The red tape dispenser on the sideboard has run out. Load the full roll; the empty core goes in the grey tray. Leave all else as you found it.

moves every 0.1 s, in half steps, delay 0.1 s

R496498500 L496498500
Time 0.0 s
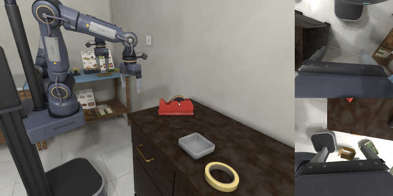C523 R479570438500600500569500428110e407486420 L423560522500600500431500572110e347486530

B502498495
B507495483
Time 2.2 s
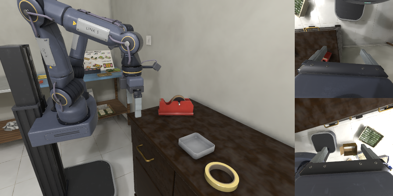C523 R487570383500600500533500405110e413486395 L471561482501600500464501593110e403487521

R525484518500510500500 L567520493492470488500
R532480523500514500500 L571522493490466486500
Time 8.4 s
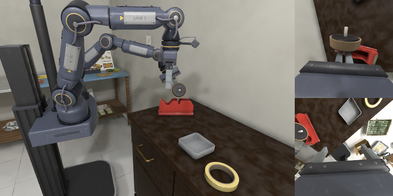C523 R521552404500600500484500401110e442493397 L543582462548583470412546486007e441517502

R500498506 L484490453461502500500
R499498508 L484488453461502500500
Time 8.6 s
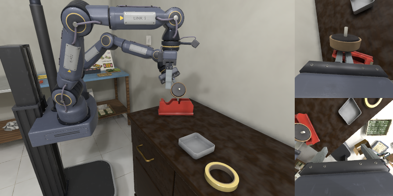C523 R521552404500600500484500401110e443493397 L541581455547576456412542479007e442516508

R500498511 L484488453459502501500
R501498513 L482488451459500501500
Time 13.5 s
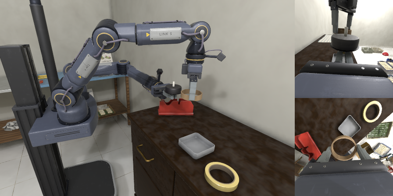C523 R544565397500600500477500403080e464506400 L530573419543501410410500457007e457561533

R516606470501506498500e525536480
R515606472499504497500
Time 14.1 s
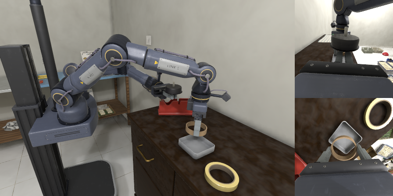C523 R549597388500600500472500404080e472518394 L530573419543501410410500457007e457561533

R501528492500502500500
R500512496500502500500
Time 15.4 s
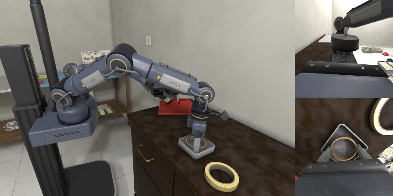C523 R550614386500600500472500404080e477526392 L530573419543501410410500457007e457561533

hold
hold
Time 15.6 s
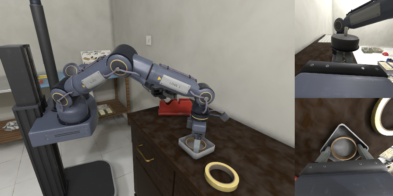C523 R550615386500600500472500404088e477527392 L530573419543501410410500457007e457561533

hold
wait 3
R497480503
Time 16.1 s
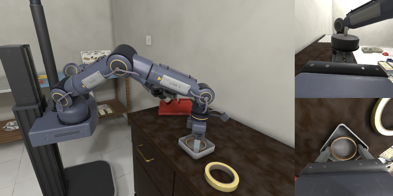C523 R550615386500600500472500404088e477527392 L530573419543501410410500457007e457561533

R496460500
R497444497
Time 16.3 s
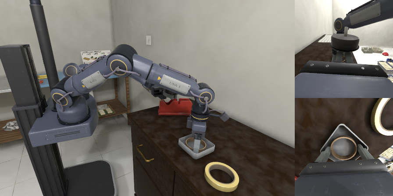C523 R550612386500600500472500404088e476525393 L530573419543501410410500457007e457561533

R501440487499500497522
R511452459497504492500
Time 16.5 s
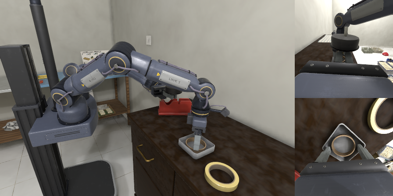C523 R550608386500600500472500404088e475524393 L530573419543500410410500457007e457561533

R518472430494506487500
R523490410494508483500
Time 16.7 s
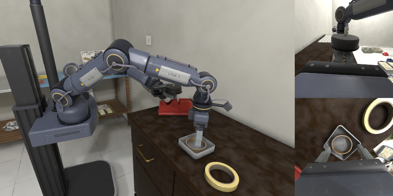C523 R552602380504600498470499405089e474523391 L530573419543500410410500457007e457561533

R524500409494508481500
R525510407494508483500
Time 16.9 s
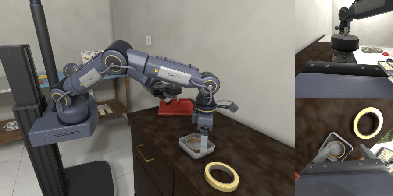C523 R554602370510599496467499406110e473525388 L530573419543501410410500457007e457561533

R523516412494508483500
R518520424495506485500
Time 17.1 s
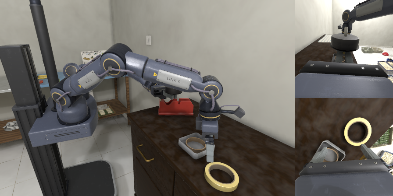C523 R557603363515599494465500406110e474526386 L530573419543501410410500457007e457561533

R514516441496506488500
R510510463497504492500
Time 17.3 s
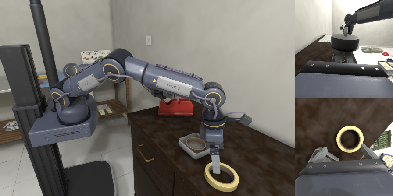C523 R559606353521597492462500407110e474532382 L530573419543501410410500457007e457561534

R506504479498502495500
R502500490
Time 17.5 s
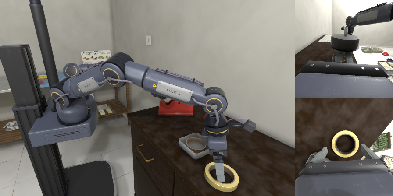C523 R560607349523597490461500408110e475533381 L530573419543501410410500457007e457561534

hold
hold
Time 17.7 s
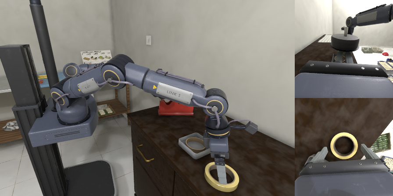C523 R561607348523597490461500408110e475533381 L530573419543501410410500457007e457561534

hold
R497510503
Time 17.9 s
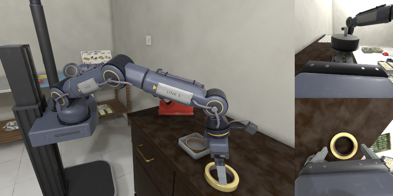C523 R561607348524597490461500408110e475533381 L530573419543501410410500457007e457561534

R497522501
R497530501498502499500
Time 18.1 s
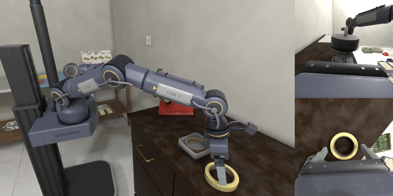C523 R561609348524597490461500408110e475534381 L530573419543501410410500457007e457561534

R497530501
R497524503
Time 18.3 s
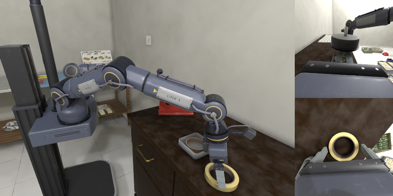C523 R561612348524597489460500408110e475535381 L530573419543501410410500457007e457561534

R497518501
R497510501
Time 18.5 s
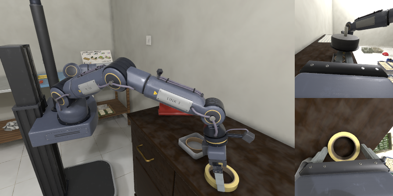C523 R561615348524597489460499408110e476536381 L530573419543501410410500457007e457561534

hold
hold
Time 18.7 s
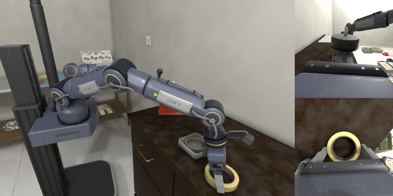C523 R561616348524597489460499408110e476537381 L530573419543501410410500457007e457561534

R497496503500500500481
hold
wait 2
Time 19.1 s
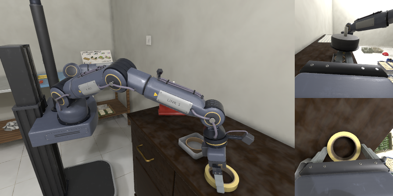C523 R561616348524597489460499408106e476537381 L530573419543501410410500457007e457561534

hold
hold
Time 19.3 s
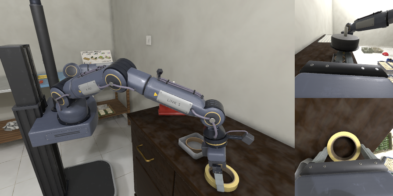C523 R561616348524597489460499408101e476537381 L530573419543501410410500457007e457561534

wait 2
R496478505
R495456509
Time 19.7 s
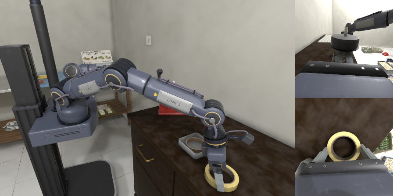C523 R561616348523597489460499408101e476536381 L530573419543501410410500457007e457561534

R489434517
R484424526e479452505
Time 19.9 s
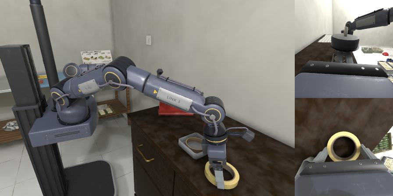C523 R560611350524597489460499408101e474531382 L530573419543501410409500457007e457561534

R479416543
R474414557
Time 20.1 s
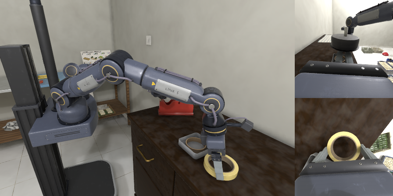C523 R559602353524597489460499408101e471524383 L530573419543501409409500457007e457561534

R470416563
R469416565
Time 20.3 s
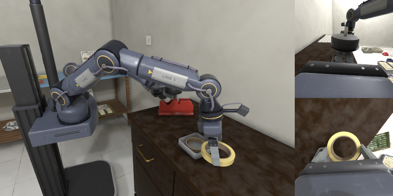C523 R556594359524596489460499408101e467517386 L530573419543500409409500457007e457561534

R468416567
R468418567
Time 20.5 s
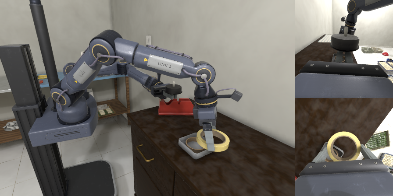C523 R553585366524596489460499408101e462510389 L530573419543500409409500457007e457561533

R469418565
R468414567
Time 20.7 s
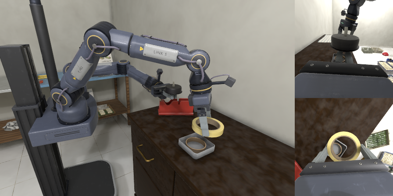C523 R550577373524596489460499408101e458505392 L530573419543500409409500457007e457561533

R468416567502498501500
R469420565
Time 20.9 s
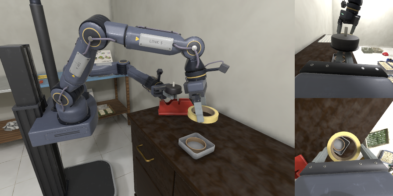C523 R547568380524596489460499408101e454500394 L530573419543500409409500457007e457561533

R468424567
R466430573
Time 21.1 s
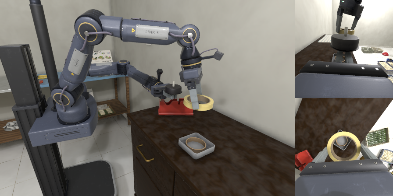C523 R544559387524597490461500408101e450497396 L530573419543501409409500457007e457561533

R464450578500500500500
R461466586
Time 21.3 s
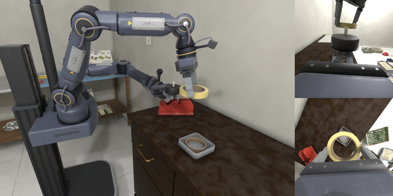C523 R541553395524597490461500408101e447494398 L530573419543500409409500457007e457561533

R457482591
R456492592
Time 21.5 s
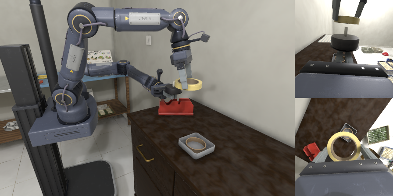C523 R537550404524597490461500408101e444492400 L530573419543500409409500457007e457561533

R462498582
R468498567
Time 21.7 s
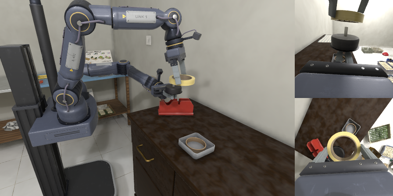C523 R534550411524597490461500408101e442491400 L530573419543500409409500457007e457561533

R476500546
R485498528
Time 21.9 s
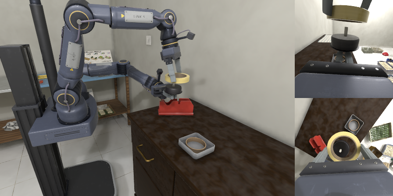C523 R530550420524597490461500408101e441490402 L530573419543501410410500457007e457561533

R492498514
hold
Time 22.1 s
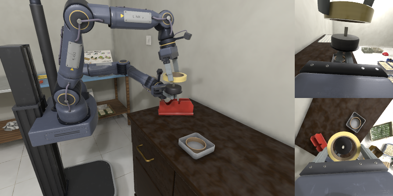C523 R529550422524597490461500408101e441490402 L530573419543501410410500457007e457561533

hold
hold
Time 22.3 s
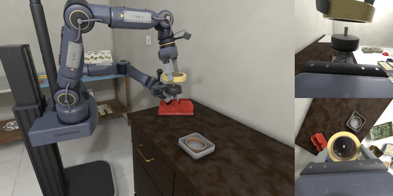C523 R529550422524597490461500408101e441490402 L530573419543501410410500457007e457561533

R497516501
R497534501
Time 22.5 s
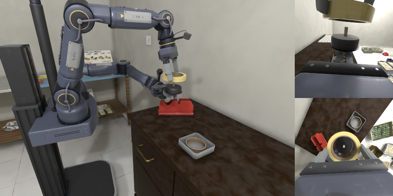C523 R529550422524597490461500408101e441490402 L530573419543501410410500457007e457561533

R496540500
R496536500
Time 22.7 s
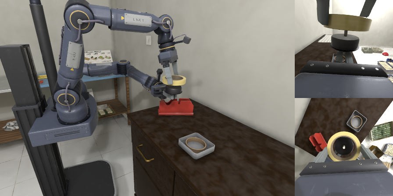C523 R529555422524597490461500408101e441490402 L530573419543501410410500457007e457561533

R497532501
R497528501
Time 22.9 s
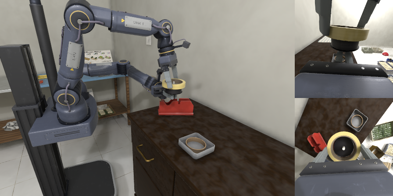C523 R529560422524597490461500408101e442491402 L530573419543501410410500457007e457561533

R497522503
R495518502500500500510
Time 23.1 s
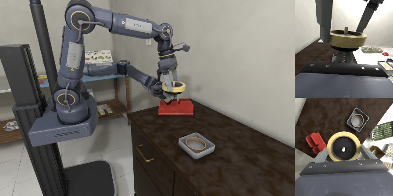C523 R529563422524597490461500408101e442491402 L530573419543501410410500457007e457561533

R497508501
hold
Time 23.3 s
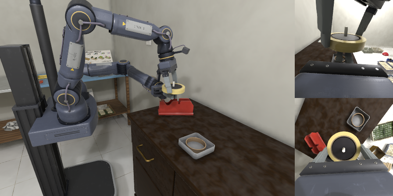C523 R529564422524597490461500408101e442491402 L530573419543501410410500457007e457561533

hold
hold
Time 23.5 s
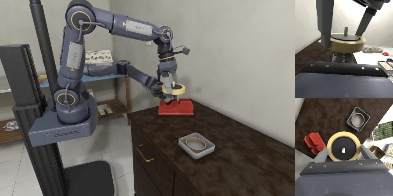C523 R529564422524597490461500408108e442491402 L530573419543501410410500457007e457561533

hold
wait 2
R496478500
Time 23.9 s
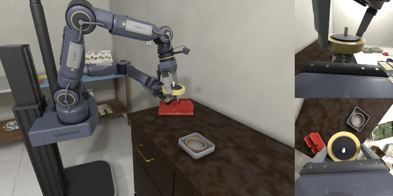C523 R529564422524597490461500408110e442491402 L530573419543501410410500457007e457561533

R496456500
R494438498 L498498506503500499500
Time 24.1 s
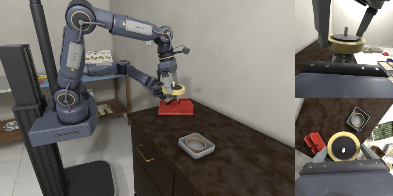C523 R529561422524597490461500408110e441491402 L530573419543501410410500457007e457561533

R494438493 L500500511509498499500
R491452479 L503502520517498500500
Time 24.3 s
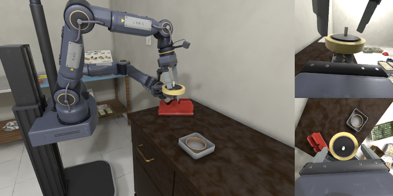C523 R529555422524597490461500408110e440490402 L530573420543502410410501457007e457559534

R485472466 L506506528526500499500
R481488454 L510508536530500499500
